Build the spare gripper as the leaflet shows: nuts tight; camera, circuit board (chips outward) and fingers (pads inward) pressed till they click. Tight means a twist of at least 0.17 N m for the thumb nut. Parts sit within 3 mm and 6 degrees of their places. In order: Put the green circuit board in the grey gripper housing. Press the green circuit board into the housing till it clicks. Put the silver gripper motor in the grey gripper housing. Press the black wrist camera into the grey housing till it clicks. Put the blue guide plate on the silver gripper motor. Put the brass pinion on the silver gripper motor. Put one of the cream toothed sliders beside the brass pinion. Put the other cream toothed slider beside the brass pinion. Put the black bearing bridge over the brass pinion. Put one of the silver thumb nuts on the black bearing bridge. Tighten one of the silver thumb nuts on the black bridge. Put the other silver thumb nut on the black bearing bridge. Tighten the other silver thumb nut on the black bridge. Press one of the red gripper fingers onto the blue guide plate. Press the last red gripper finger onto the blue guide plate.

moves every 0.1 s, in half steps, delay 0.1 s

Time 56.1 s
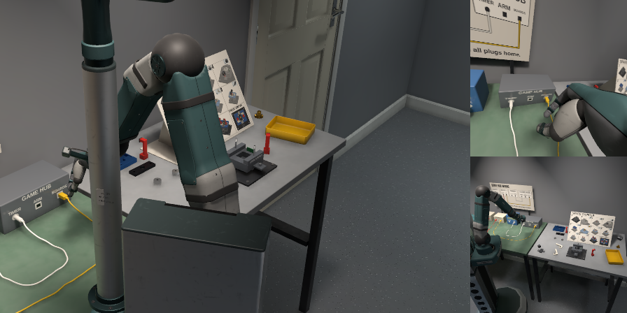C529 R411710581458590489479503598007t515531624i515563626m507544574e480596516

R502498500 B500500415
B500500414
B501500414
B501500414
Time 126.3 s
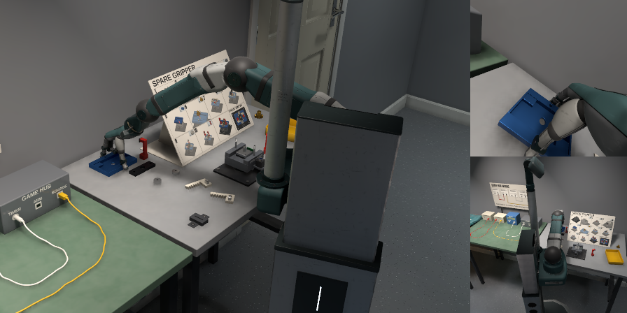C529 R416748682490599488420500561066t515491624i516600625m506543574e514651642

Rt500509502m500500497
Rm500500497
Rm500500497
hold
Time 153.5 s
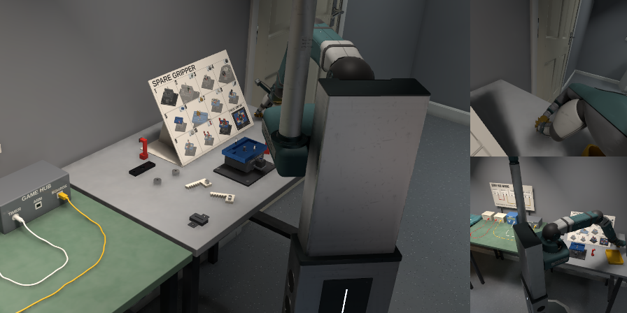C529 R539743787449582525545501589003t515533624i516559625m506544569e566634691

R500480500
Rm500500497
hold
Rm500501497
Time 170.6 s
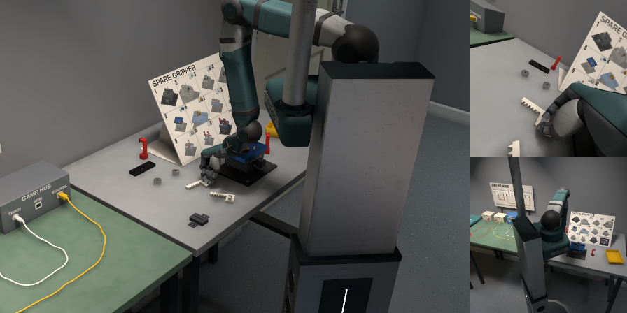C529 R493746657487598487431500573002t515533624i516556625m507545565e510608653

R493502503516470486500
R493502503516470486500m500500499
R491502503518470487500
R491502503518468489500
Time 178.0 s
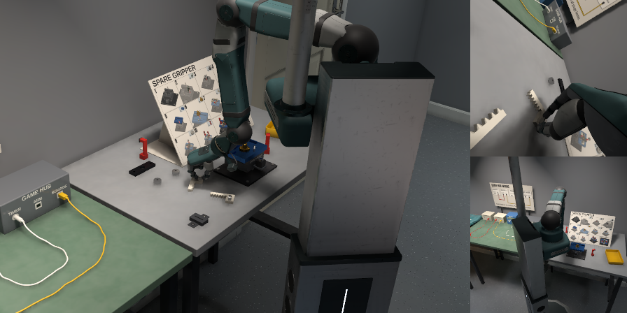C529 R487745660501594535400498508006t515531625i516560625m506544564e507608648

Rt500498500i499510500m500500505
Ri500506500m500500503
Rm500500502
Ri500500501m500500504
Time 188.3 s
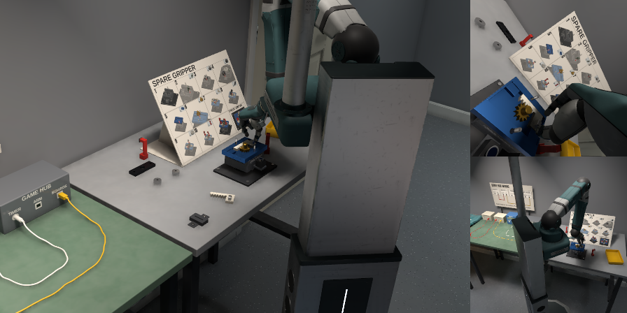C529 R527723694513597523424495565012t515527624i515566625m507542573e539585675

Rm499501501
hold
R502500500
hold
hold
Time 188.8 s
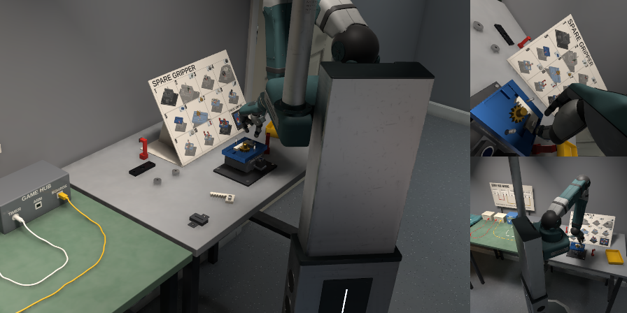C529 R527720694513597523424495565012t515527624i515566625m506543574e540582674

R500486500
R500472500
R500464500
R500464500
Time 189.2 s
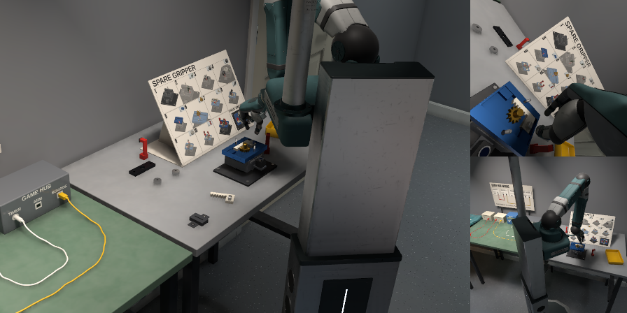C529 R527717694513597523424495565012t515527624i515566625m506543574e540579673

R500478500
R500492502
hold
hold
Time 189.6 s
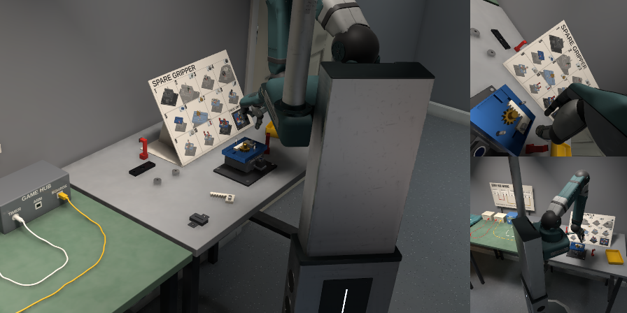C529 R527713694513597523424495565012t515527624i515566625m506543574e542574670

B499500500
B491500494
B476500484
B460501473
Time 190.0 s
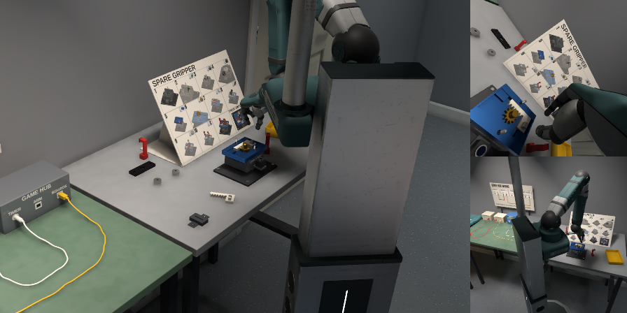C529 R528713693513597522425495566012t515527624i515566625m506543574e542574669

R503496492 B450502465
B446502463
R502500500 B451501468
B461501475
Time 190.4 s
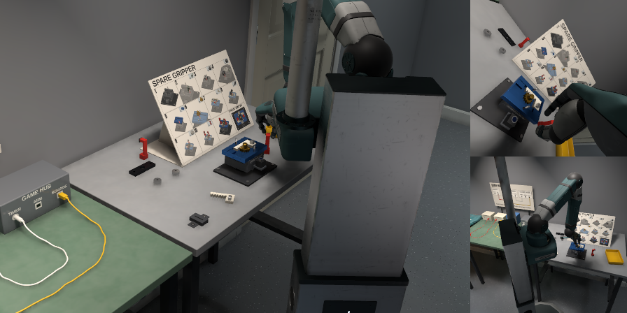C529 R541713676515597521432495573012t515527624i515566625m506543574e552574654

B477500484
R499502504
hold
hold
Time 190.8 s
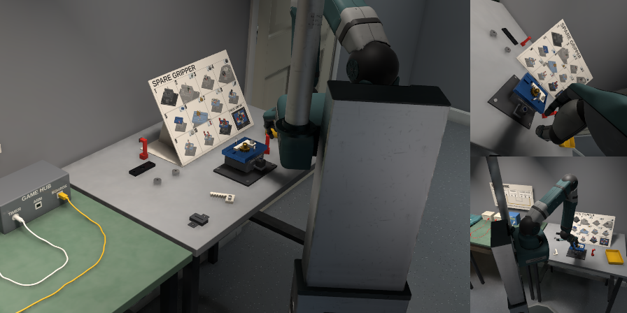C529 R545713669516597521434495575012t515527624i515566625m506543574e556574645

hold
hold
hold
hold
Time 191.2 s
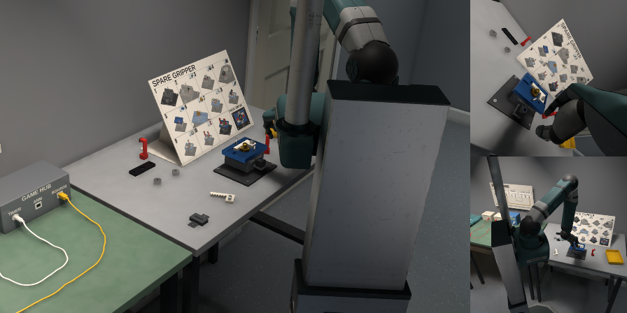C529 R545713670516597521434495575012t515527624i515566625m506543574e556574645

hold
hold
R487482490500494498500
R469466477502486498500
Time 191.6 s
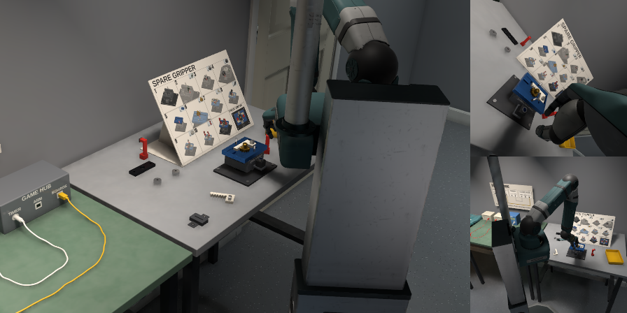C529 R544713670516597521434495575012t515527624i515566625m506543574e556574645

R446470459503476496500
R425488446503466494500t500499500i500501500
R419506437503462494500
R421520433505462495500
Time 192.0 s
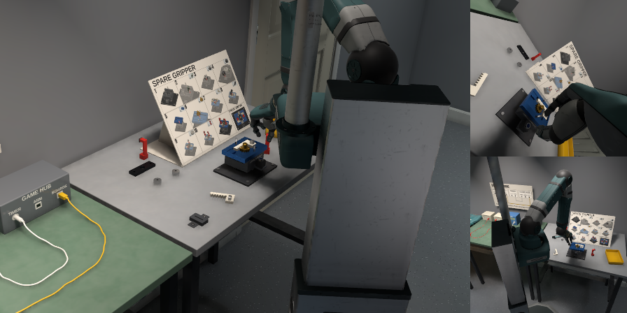C529 R532708661515595526421496561013t515527624i515567625m506543574e549569638

R430538429505462495500
R437554424505464495500
R443566420505464497500
R449572421507466497500
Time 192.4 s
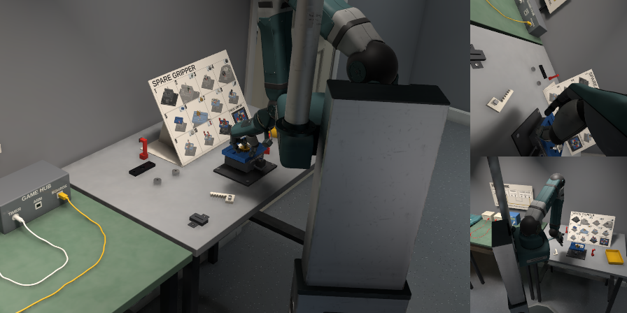C529 R519717647511594533407498538014t515526624i515567625m506543574e534577632

R460576433505470497500
R469576449504478499500
R483570469502488500500
R492558485
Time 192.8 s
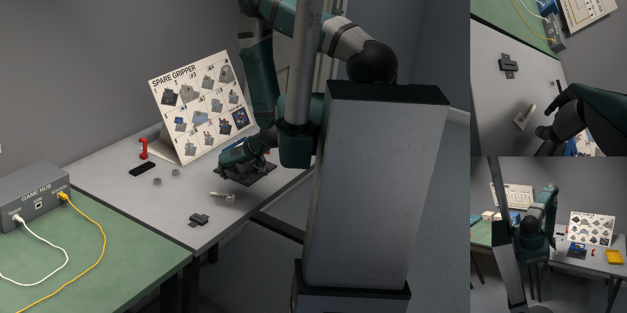C529 R512732635506592538402499519014t515526624i515567625m506543574e520595628

R499534496
R498512498500500500500
R500500498
hold
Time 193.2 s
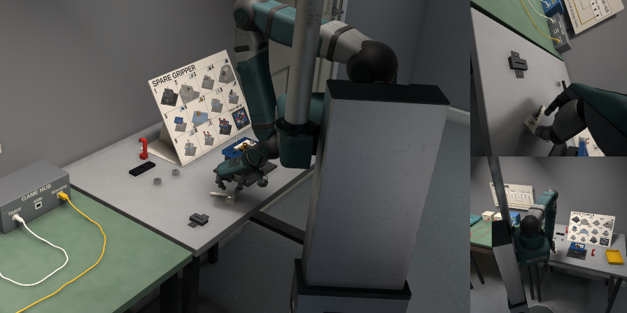C529 R511738634506592538402498518014t515526624i515567625m506543574e518604627

hold
hold
R500518498
R502534498502498500500
R502538500
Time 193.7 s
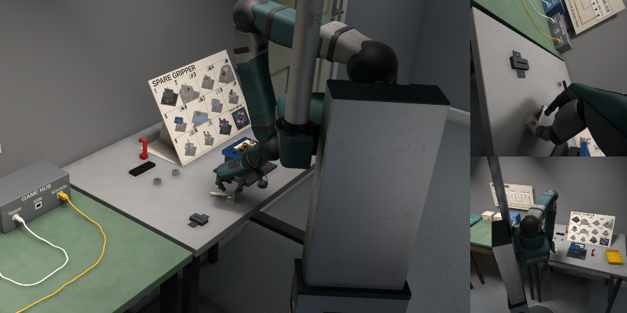C529 R511741634506592538402498518014t515526624i515567625m506543574e518605627

R500528500500500500500
R500516498
hold
R500500500
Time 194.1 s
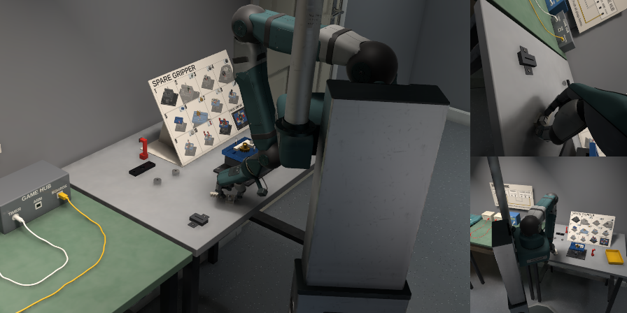C529 R511746634505592538402498518014t515526624i515567625m506543574e517611628

Rt500505500i500495500
hold
Ri500495500
Rt500504500i500494500
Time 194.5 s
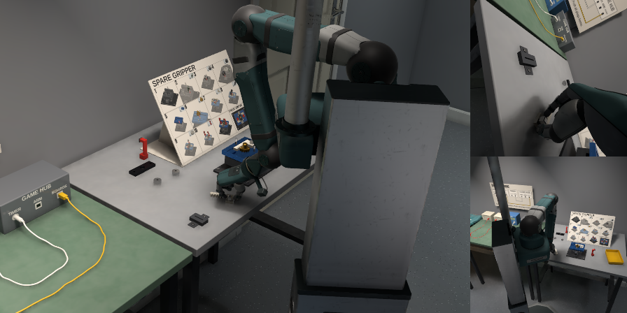C529 R511746634505592538402498518008t515530624i516563626m506543574e517611628

Rt500504500i500494500
Ri501494500
Rt500504500i501494500
Rt500504500
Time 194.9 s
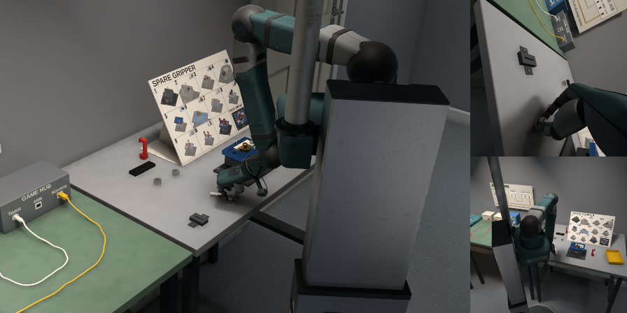C529 R511746634505592538402498518001t515534624i516557626m506543574e517611628

Rt500502499i500496498
Rt501506498i501493497m501500497
Rt501507497i501492496
Rt501509497i501492497m500500497
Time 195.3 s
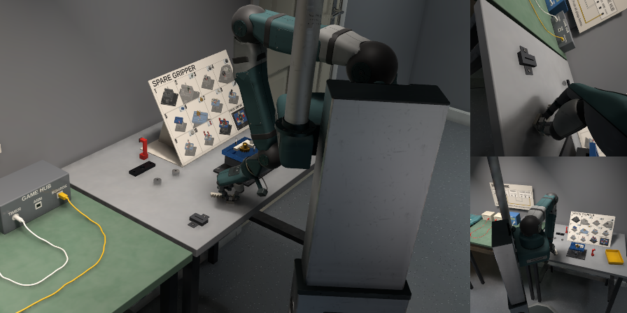C529 R511746634505592538402498518000t515534624i516556625m506544573e517611628

Rm500500497
Rm500500497
Rm500500497
hold
Rm500500497
R500500500498502500500
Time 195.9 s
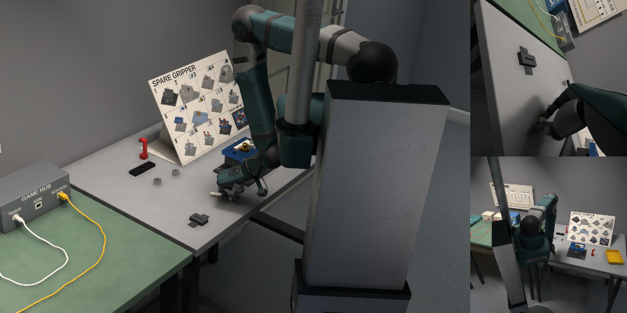C529 R511746634505592538402498518000t515535624i516556625m506544568e517611628

R498500500490510502500
R498500500481520503500m500500497
R498500500477526505500
R498500500477528507500
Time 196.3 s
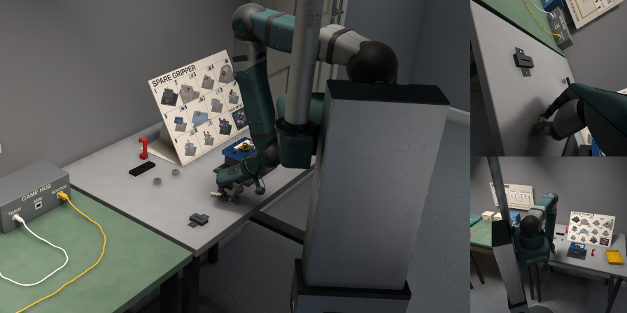C529 R511746634506595532403498525000t515535624i516556625m506544565e517610628

R496500499476530509500t500508498m500501498
R496500499476530509500
R496500499478530509500
R498502500480530509500
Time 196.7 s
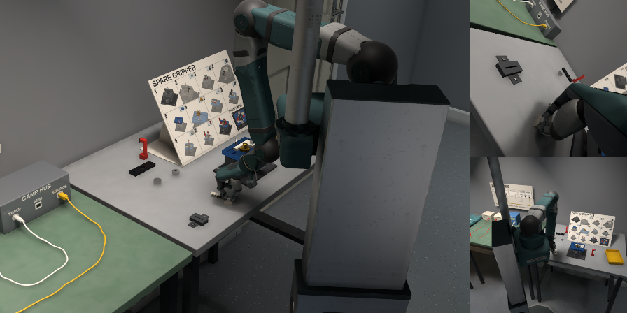C529 R510746633506599514411499545001t515534624i516556625m506545563e518607628

R498502500482530511500
R496502499482530511500t502507498i501493498
R496502499482530513500
R496502499484530514500t502509498i501493498m500500501
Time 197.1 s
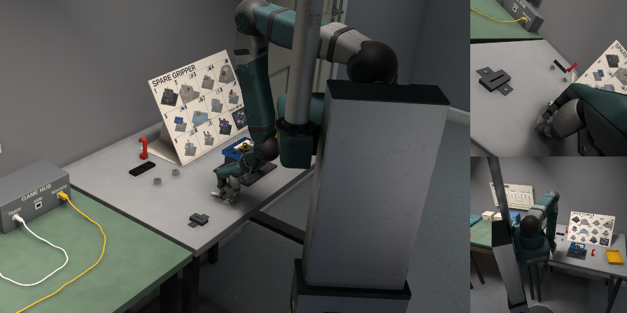C529 R509746632499600499423500563001t514534624i516555625m507545562e519607629

R498502500484530514500
R498504500485528516500
R498504498485528518500
R498504498487528518500
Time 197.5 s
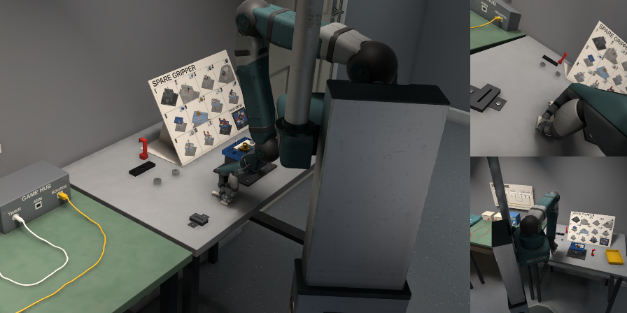C529 R508746632487599489438501578001t514534624i516555625m507545563e519608630

R498504498487528518500
R498504500487528520500
R498504500488528523500
R500506498488526523500t504509497m500500499
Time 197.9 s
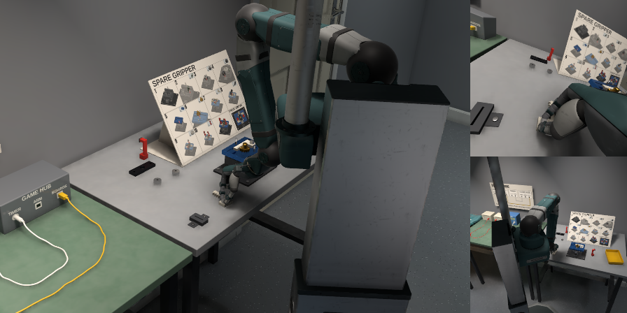C529 R507745631471595484455501589001t514534625i516555625m507545563e519611631

R500506498490524525500
R500506498490524525500
R498506498492524527500
R498506498492522527500
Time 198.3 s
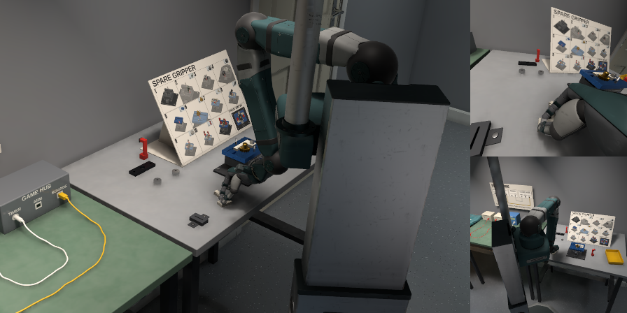C529 R506746631453587485472502596001t514534624i516555625m507545562e520618631

R500508498493520529500
R500508498493520529500
R500508498495518532500
R500508498497514530500t503507498i501496498
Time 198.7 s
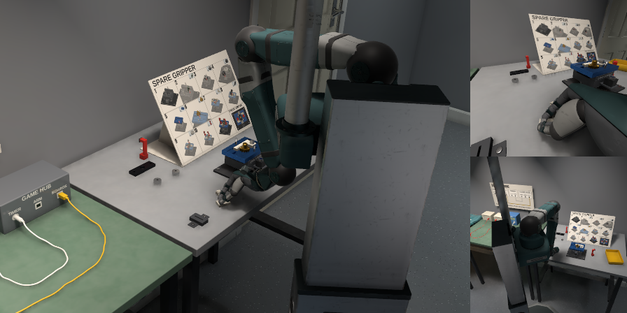C529 R505746631434574489486503599001t515534624i516555625m507545562e520626630

R500506500499510520500t500502500i500498500
R500502500499504508500t500499500i500501500
Rt499497500i499503500
Rt500495500i499505500
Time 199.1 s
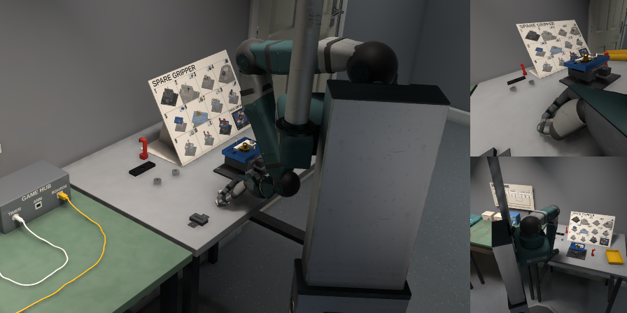C529 R505746631423564493493503600002t515533625i516555626m507545562e521634630

Rt500491500i499512500m500499505
Rt500494500i499510500m500499504
Rt500498500m500499508
Ri500502500m500500505
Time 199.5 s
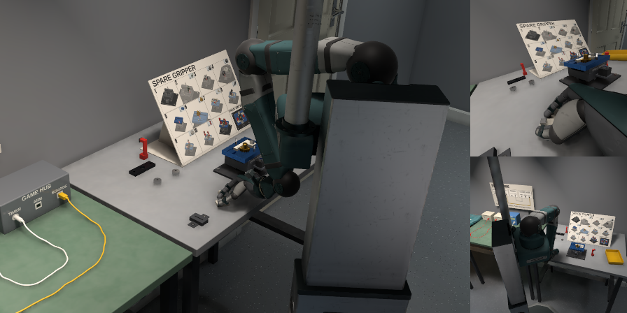C529 R505746631423564493493503600014t515526625i515565625m507544566e521634630

Rm500500503
R500498500m500500502
R500486500m500500502
R500476500
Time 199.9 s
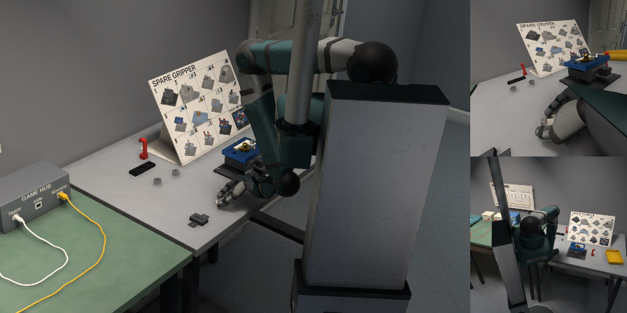C529 R505746631423564493493503600014t515526625i515567625m507544570e521634630

R500480500m500500502
Rm499500502
hold
hold
